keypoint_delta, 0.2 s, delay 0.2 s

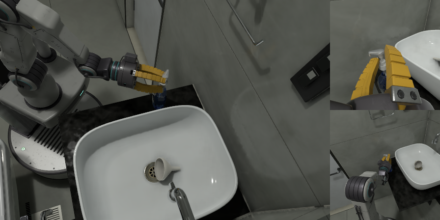R 79 641 418, 99 3 -17, -16 -8 -98, 29. Camera 1611, 11 89 44, 99 -13 0

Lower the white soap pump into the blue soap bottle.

R504505501497515496500516506
